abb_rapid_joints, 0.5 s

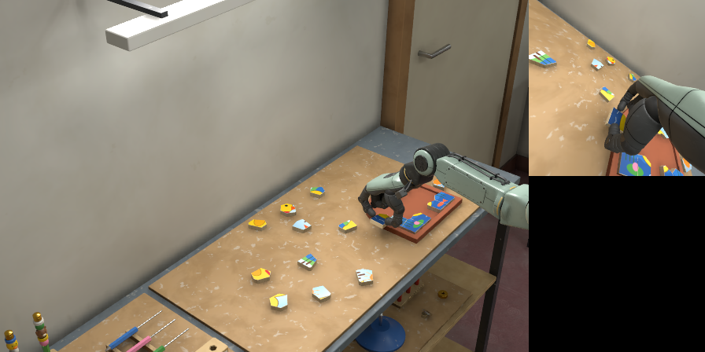R joints 12 -10 99 6 -53 -10, 506 -52 60, 0 1 -100, 100 -7 0, 19, tips 22 29 129, 23 81 131, 8 54 76, -13 52 67. Torso joints 822. Base. Camera -359 1302 1227, 58 -61 -54, -74 -68 -2
MoveAbsJ [11.9,-9.7,99.5,6.1,-53.4,-9.6], vmax, fine, tool0;
g_MoveTo 19.3;
Set_thumb [22.3,29.3,129.3];
Set_index [22.8,81.2,131.0];
Set_middle [8.1,54.2,75.8];
Set_ring [-13.4,52.2,67.0];
Set_torso [822.1];
Set_base [0.0,0.0,0.0];

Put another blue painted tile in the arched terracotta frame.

MoveAbsJ [26.2,-5.8,95.7,28.1,-64.8,-51.7], vmax, fine, tool0;
g_MoveTo 4.2;
Set_thumb [22.3,34.2,127.6];
Set_index [23.9,74.9,128.6];
Set_middle [8.1,54.3,75.8];
Set_ring [-13.4,52.2,66.9];
